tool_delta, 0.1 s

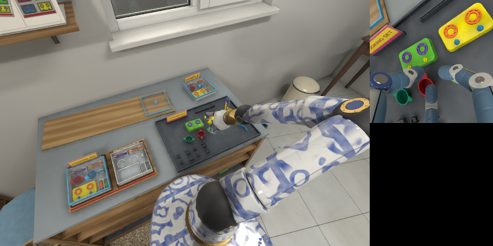R 127 687 531, -37 80 47, 70 58 -43, 23, tips 0 -20 147, 17 10 147, -17 10 147. Base. Camera 780, 0 79 61, 100 0 0

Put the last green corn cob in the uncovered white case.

R517528511502499521499t500500500i500500500m500500500 B500500500
